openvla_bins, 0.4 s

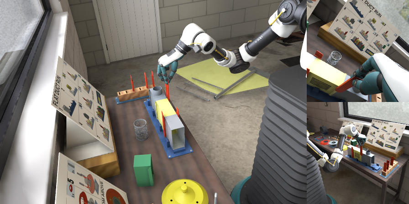R 59 -95 1061, -4 85 52, -98 8 -20, 0, tips 14 41 124, 24 49 125, 6 51 125, -10 43 56, -22 42 51. Base. Camera 1521, -10 -82 -56

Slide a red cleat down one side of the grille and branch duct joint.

129 133 132 128 134 132 1 128 128 128 128 128 128 128 128 128 128 128 128 128 128 128 128 128 128
